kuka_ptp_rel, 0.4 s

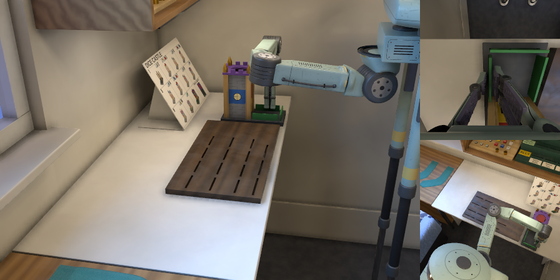R joints -17 98 90 111 82 87 87, 592 -289 53, 0 0 -100, 1 100 0, 14. Torso joints 618. Base. Camera 410 1566 770, 21 -88 -43, -98 -22 -3

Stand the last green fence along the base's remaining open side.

PTP_REL {A1 0.09, A2 3.17, A3 -4.40, A4 0.19, A5 -4.51, A6 2.87, A7 -0.94}
GRIP(45.0)
